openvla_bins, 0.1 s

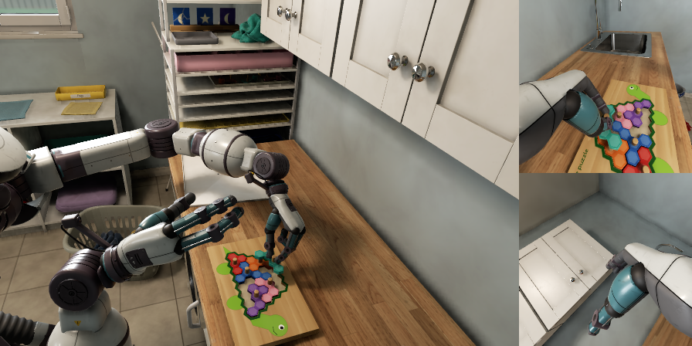R -95 55 640, 67 -52 53, 63 3 -77, 119, tips 21 -14 152, 30 130 154, 6 130 155. L 44 228 987, -32 93 16, -80 -36 48, 0, tips 22 -44 153, 24 -72 155, 9 -56 79. Camera 803, 5 -84 -53

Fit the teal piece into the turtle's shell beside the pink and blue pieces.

128 128 128 128 128 128 255 128 128 128 128 128 128 128 128 128 130 134 126 127 132 130 0 128 128 128 128 128 128 128 128 128
